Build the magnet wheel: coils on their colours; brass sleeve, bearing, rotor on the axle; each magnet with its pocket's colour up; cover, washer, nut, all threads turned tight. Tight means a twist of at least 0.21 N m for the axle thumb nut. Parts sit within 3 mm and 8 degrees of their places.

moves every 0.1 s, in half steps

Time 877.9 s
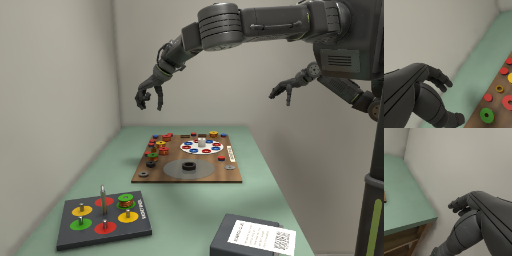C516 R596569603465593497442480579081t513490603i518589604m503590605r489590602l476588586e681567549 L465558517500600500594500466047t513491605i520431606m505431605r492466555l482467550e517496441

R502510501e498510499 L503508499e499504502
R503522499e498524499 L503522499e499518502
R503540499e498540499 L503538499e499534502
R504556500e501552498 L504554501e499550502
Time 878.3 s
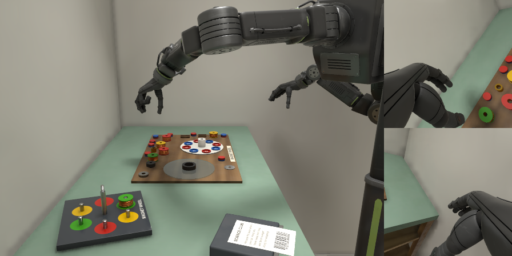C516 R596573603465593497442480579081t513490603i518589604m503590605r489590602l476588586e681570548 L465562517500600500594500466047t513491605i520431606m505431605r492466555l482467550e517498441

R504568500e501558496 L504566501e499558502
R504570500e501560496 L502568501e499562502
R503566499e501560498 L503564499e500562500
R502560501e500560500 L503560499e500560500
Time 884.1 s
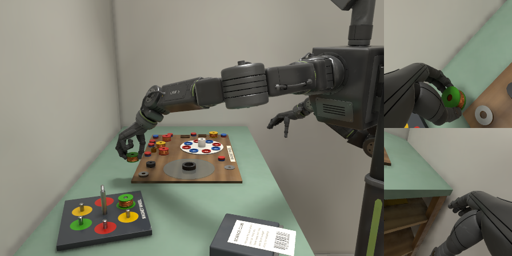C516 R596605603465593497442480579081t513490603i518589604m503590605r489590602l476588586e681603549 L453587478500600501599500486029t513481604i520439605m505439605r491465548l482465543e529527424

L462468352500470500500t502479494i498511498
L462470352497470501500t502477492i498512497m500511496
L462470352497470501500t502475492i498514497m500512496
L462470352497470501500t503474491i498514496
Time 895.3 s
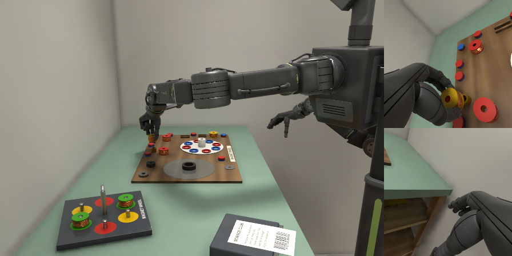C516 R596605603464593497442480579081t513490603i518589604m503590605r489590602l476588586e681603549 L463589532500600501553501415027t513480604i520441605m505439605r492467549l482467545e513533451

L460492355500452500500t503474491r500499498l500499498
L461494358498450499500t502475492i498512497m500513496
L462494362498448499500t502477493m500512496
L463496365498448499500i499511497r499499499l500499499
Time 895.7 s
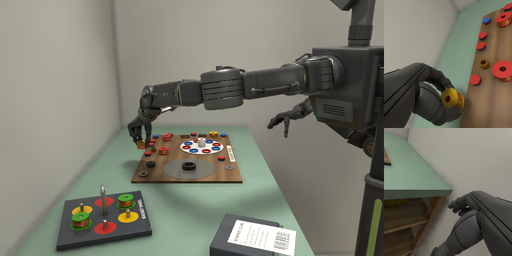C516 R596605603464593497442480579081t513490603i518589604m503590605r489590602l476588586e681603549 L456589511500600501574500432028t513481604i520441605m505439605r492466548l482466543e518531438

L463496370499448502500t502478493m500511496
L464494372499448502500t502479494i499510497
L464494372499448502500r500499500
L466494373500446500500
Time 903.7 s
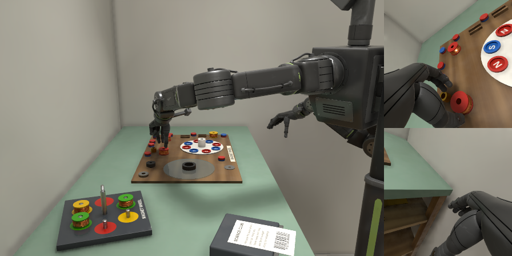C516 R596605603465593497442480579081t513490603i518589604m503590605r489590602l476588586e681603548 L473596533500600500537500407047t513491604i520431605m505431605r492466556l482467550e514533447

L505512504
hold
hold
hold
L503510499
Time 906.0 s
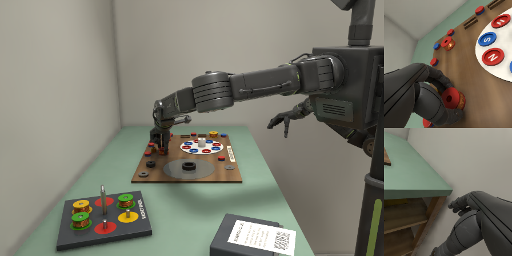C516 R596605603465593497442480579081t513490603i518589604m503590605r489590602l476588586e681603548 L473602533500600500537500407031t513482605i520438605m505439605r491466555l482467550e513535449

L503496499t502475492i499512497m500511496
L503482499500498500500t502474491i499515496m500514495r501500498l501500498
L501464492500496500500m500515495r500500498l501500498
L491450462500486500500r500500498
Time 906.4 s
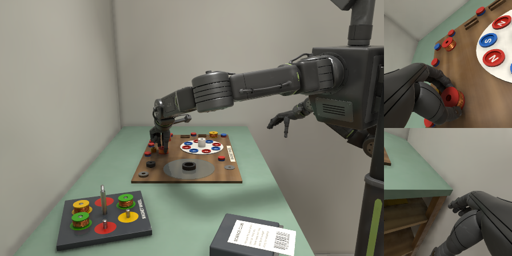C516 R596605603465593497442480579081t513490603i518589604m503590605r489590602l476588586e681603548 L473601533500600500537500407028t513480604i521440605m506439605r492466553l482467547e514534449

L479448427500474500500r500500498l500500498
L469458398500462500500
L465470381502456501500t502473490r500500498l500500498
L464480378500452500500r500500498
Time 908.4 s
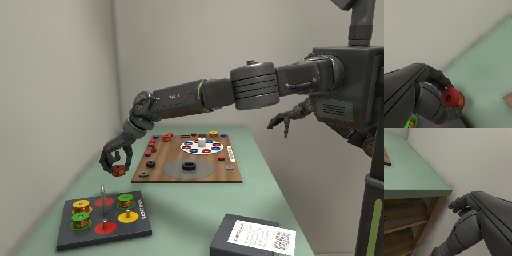C516 R596605603465593497442480579081t513490603i518589604m503590605r489590602l476588586e681603549 L447589456500600501600500507028t513481604i520440605m505439605r491464547l481465543e534526419

L465504381499458502500t502478493i499511497
L475520411498470499500t502476492i498512497m500512496
L485530445498480499500t502474491m500513495
L495528474i498513497
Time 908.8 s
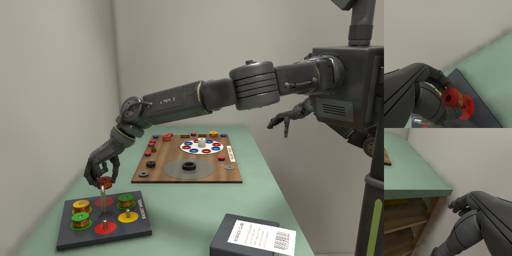C516 R596605603465593497442480579081t513490603i518589604m503590605r489590602l476588586e681603549 L443591441500600501597499526028t513481604i520440605m504439605r491464547l481465543e533526420

hold
hold
L503500499499500502500
hold
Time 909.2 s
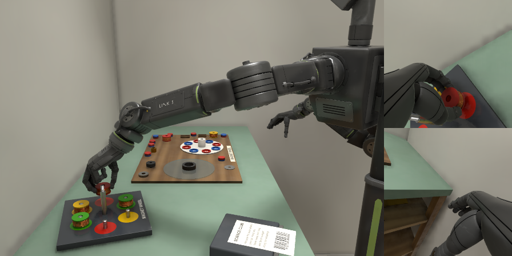C516 R596605603465593497442480579081t513490603i518589604m503590605r489590602l476588586e681603549 L442593439500600500596500528028t513480604i520440605m504439605r491464547l481465543e533526420

Lt501476492i498512497m501513496
hold
L503502503502500501500
L502506505t501477493i499511497m500512496
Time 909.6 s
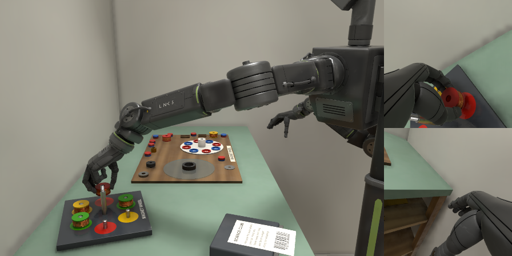C516 R596605603465593497442480579081t513490603i518589604m503590605r489590602l476588586e681603549 L442594439500600500596500528028t513481604i520440605m505439605r491464547l481465543e533526420

L502508505501500503500t501478493
L503508503
L504508501t502479494i498510498m500511496
L503510499
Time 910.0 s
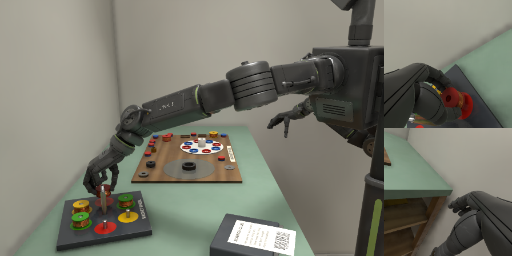C516 R596605603465593497442480579081t513490603i518589604m503590605r489590602l476588586e681603549 L442595440499600501596501528028t513481604i520440605m505439605r491464547l481465543e532526421

L503512499
L503514499
L503514499
L503514499
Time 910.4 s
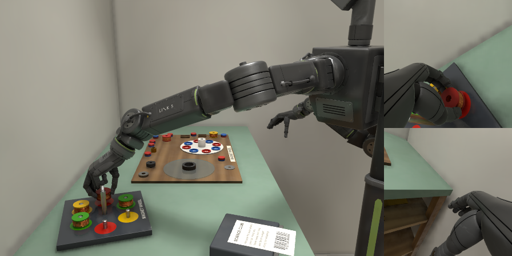C516 R596605603465593497442480579081t513490603i518589604m503590605r489590602l476588586e681603549 L442598440499600500596501528028t513481604i520440605m505439605r491464547l481465543e532527421

L502512501t502477493i499511497m500512496
L504512501
L504510501
hold
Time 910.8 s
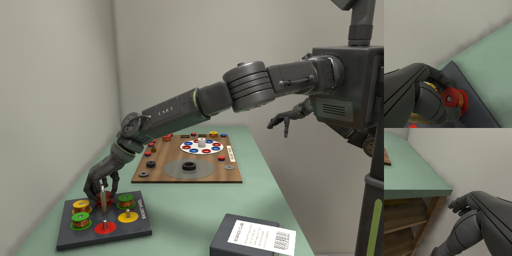C516 R596605603465593497442480579081t513490603i518589604m503590605r489590602l476588586e681603549 L442600440499600500596501528028t513481604i521440605m505439605r491464547l481465543e531527422

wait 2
L503500499t502480495i498509498m500510497
Lt501492498i499504499m500504499
Lt500501500i500499500m500499500
Lt500501500
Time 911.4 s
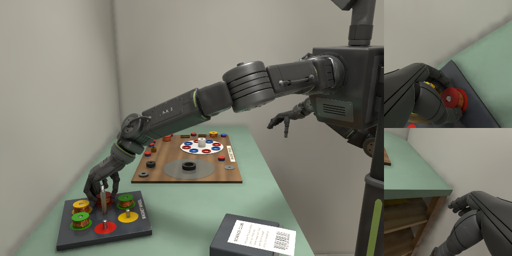C516 R596605603464593497442480579081t513490603i518589604m503590605r489590602l476588586e681603549 L442601440499600501596501528031t513482604i521439605m505438605r491464547l481465543e531527422

L502500501t500501500i500498500m500498500
Lt500502500i500498500m500498500
Lt500505500i500496500m500496500
Lt500509500i500493500m500493500r500500503l500500502
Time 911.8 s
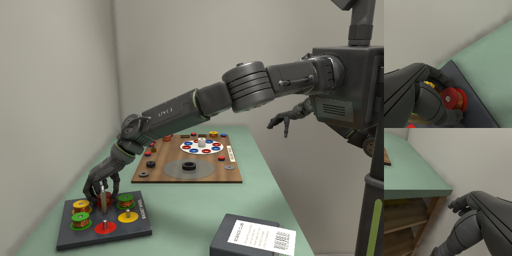C516 R596605603465593497442480579081t513490603i518589604m503590605r489590602l476588586e681603549 L442601440499600500596501528037t513486605i521436605m505435605r491464547l481465543e531527422

Lt500507500m500495500r500502505l501502504
Lt500503500i499496500r500503504l501502505
L503496499r500502504l500501503
L503482499r500499503l500500502
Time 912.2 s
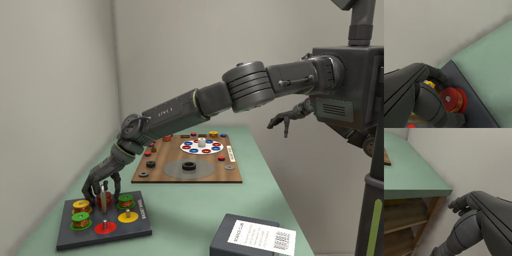C516 R596605603465593497442480579081t513490603i518589604m503590605r489590602l476588586e681603549 L442601440499600500596501528047t513491605i520431605m505431605r491466552l482466548e531527422

L504464501r500499503e509500488
L508440523500504500500r500500502l500500501e517498485
L513424548500510500500e517500485
L521432583500516500500l500500501
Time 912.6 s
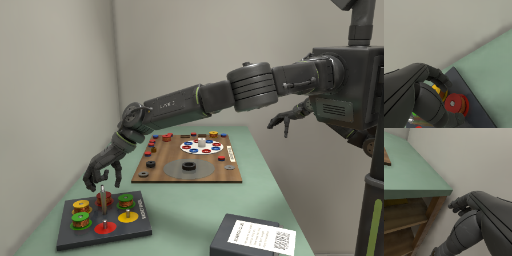C516 R596605603465593497442480579081t513490603i518589604m503590605r489590602l476588586e681603549 L443592444499600500597501526047t513490605i520431605m505431605r492466555l481466549e533527420

L528454614500522500500r500500501
L535478636500526500500
L537492648500528500500
L537498652500532500500l501501500
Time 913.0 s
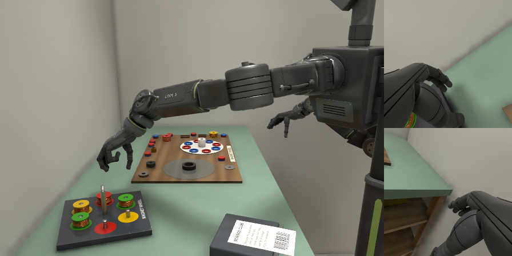C516 R596605603465593497442480579081t513490603i518589604m503590605r489590602l476588586e681603549 L448589464499600500599501513047t513490605i520431605m505431605r492466556l482466549e531527422

L537500652501534498500
L537502652501536498500
L537502652501538498500l500500501
L537500652500538500500
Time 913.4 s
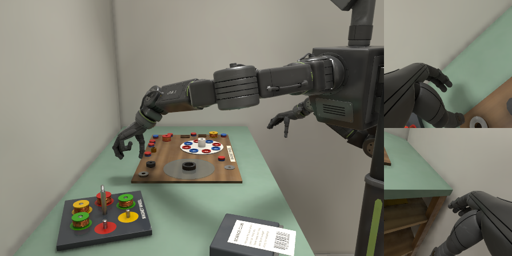C516 R596605603465593497442480579081t513490603i518589604m503590605r489590602l476588586e681603549 L453589487500600500600500494047t513490605i520431605m505431605r492466556l482467550e525528428

L538500650500540500500
L540500651502540501500
L540500651502540501500
L539500653502540501500e456510579
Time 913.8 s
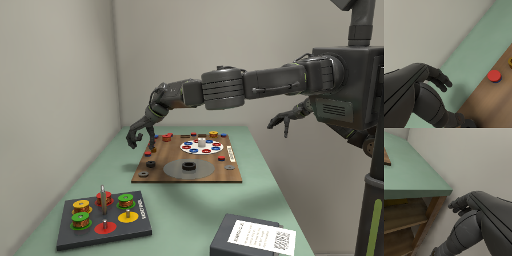C516 R596605603465593497442480579081t513490603i518589604m503590605r489590602l476588586e681603549 L458590511500600500596500473047t513490605i520431605m505431605r492466556l482467550e519530438

L537500652500538500500e456506590
L537500652500538500500e460506596
L537500652500538500500
L537500652500536500500
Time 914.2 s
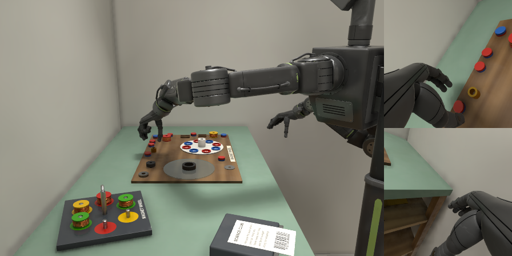C516 R596605603465593497442480579081t513490603i518589604m503590605r489590602l476588586e681603549 L463590534500600500589500454047t513490605i520431605m505431605r492466556l482467550e512532452

L538500650500534500500
L538500650502532501500
L538500650502530501500
L537506646502526501500
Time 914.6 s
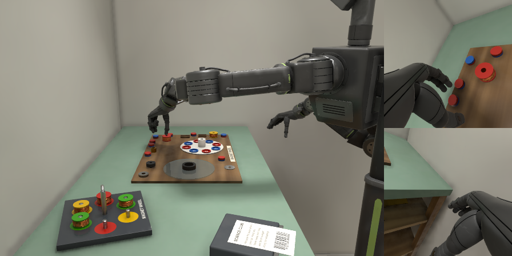C516 R596605603465593497442480579081t513490603i518589604m503590605r489590602l476588586e681603548 L468590557500600500580500440047t513490605i520431605m505431605r492466556l482467550e509534469

L535516636500522500500e501514623
L527528605500516500500e505514601
L519538567
L511534532501506503500
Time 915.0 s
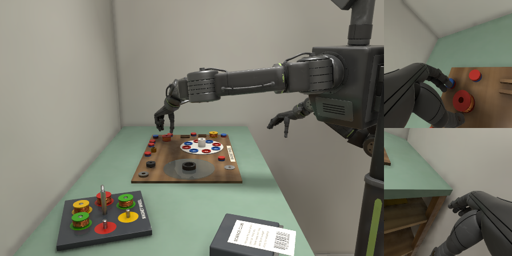C516 R596605603465593497442480579081t513490603i518589604m503590605r489590602l476588586e682603548 L472595573501600499574499433047t513490605i520431605m505431605r492466556l482467550e509536485

hold
hold
hold
hold
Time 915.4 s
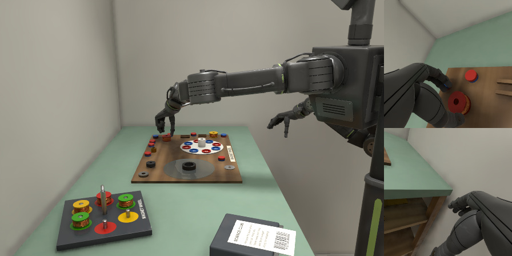C516 R596605603465593497442480579081t513490603i518589604m503590605r489590602l476588586e682603548 L472597574500600500574500432047t513490605i520431605m505431605r492466556l482467550e509537486

L503510499
L503520499
L503530499
L501530498
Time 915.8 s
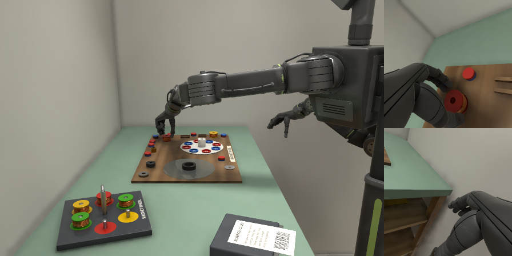C516 R596605603465593497442480579081t513490603i518589604m503590605r489590602l476588586e682603548 L472600574500600500574500432047t513490605i520431605m505431605r492466556l482467550e510538487

L501522498
hold
hold
hold
hold
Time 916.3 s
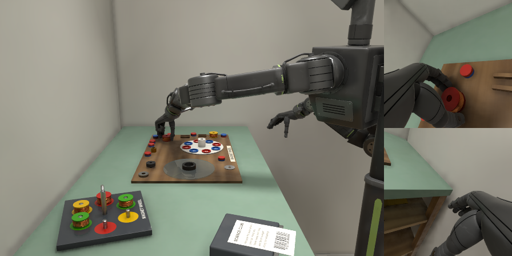C516 R596605603464593497442480579081t513490603i518589604m503590605r489590602l476588586e682603548 L472602574500600500574500432047t513490605i520431605m505431605r492466556l482467550e510540487

Lt500497500i500503500m500503500
Lt500491500i500508500m500508500
Lt500498500i500503500m500504500
Lt500489499i500505500m500505499r500500499l500500499
Lt500499500i500502500m500502500
Lt500496500i500505500m500505500
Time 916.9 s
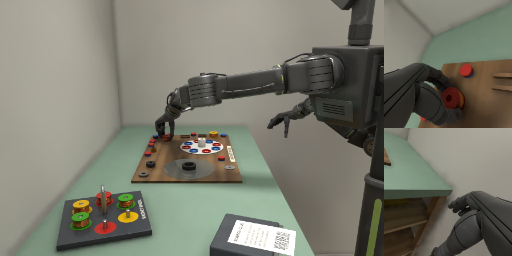C516 R596605603464593497442480579081t513490603i518589604m503590605r489590602l476588586e682603548 L472602574500600500574500432033t513483605i520437605m505438605r492466555l482467550e510540487

Lt500497500i500502500m500501500
Lt501482496i499508499m500507498r500500499l501500499
Lt503469489i499514496m500512495r500500497l501500498
Lt504465485i498517495m500516494
L503496499i498517495l501500498
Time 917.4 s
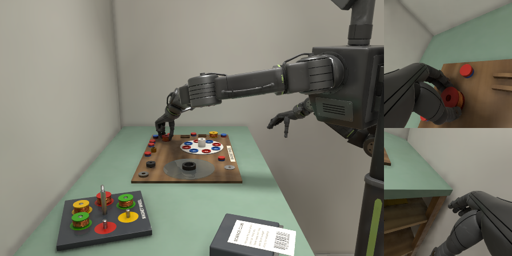C516 R596605603465593497442480579081t513490603i518589604m503590605r489590602l476588586e682603548 L472602574500600500574500432028t513480604i520439605m505438605r492466553l482467548e510540487

L503480497500498500500t504466485i497519495m499519493r500500498l500500498
L501462487r500500498
L497450458500494500500t503470488i498517496m499517494r500500498l500500498
L490446421500490500500t502474491i499515496m500514495r500500498
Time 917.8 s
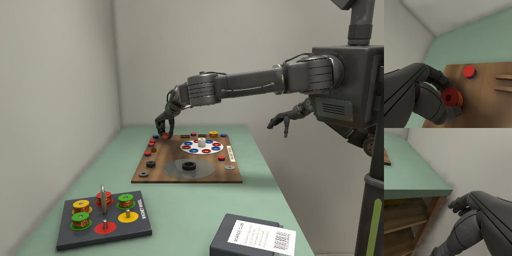C516 R596605603464593497442480579081t513490603i518589604m503590605r489590602l476588586e682603548 L472599572500600500574500433027t513479604i520439605m504439605r492466551l482467546e509538485

L487452385500486500500t501479493i499512497m501512496r500500498l500499498
L485462363500482500500t500483495i498509498m501510497r500500498
L483472352500480500500t500486496i498507498m501508498r500499498
L483478347501478498500t500487497i498506499m500507498l500499499
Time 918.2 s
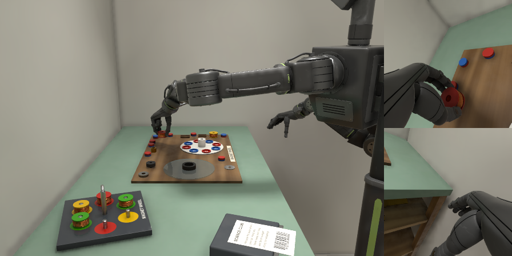C516 R596605603464593497442480579081t513490603i518589604m503590605r489590602l476588586e682603548 L470592554499600500580501440028t513481604i520440605m505439605r492466548l482466544e509535468

L483480345501476498500t501485497i499507499m500508498
L483480345498474499500t501478494i498511498m500512497r500499499
L483480345498472499500t502472490i498514496m500515495
L483478345498470499500
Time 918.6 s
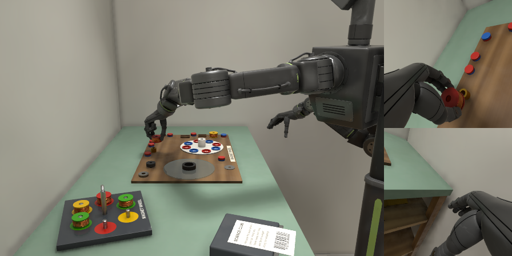C516 R596605603464593497442480579081t513490603i518589604m503590605r489590602l476588586e682603548 L466590531500600501587501450028t513480605i520440606m505439605r492465547l482465543e514532449

L483478345498470499500t502475491i498512496m500513495r499499499
L483478345500468500500t502477492i499511497
L483480345500468500500t502478493m500512496
L483480345500468500500e560484414
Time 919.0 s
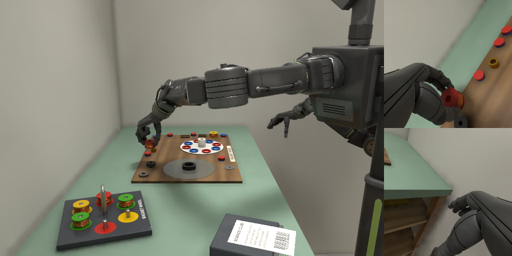C516 R596605603464593497442480579081t513490603i518589604m503590605r489590602l476588586e682603548 L463587507500600501594501465028t513480604i521440605m505439605r491464547l482465543e522529433

Re497506503 L485480348498468499500t502477493e562490423
L485478348498468499500e562492430
L485478348498468499500e562494436
L485480348500468500500t501478494i498510498
